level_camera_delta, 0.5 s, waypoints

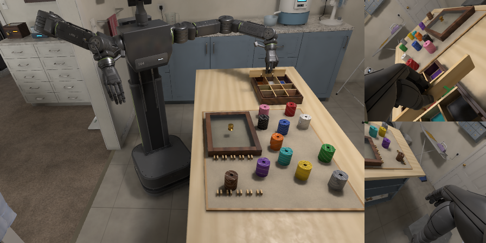R -284 453 830, 0 100 0, 43 0 -90, 81, tips 13 -10 103, 18 89 104, 3 90 105, -11 90 102, -24 88 86. L 452 592 1264, -1 100 0, 4 0 100, 1, tips 13 -32 105, 20 -46 106, 5 -46 105, -9 -35 47, -18 -35 43. Base. Camera 723, -4 59 81, 100 7 0

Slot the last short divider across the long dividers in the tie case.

R500500500 L556538553501500499499t501489496i499505498m500505498r500500500l500500500 B500500500
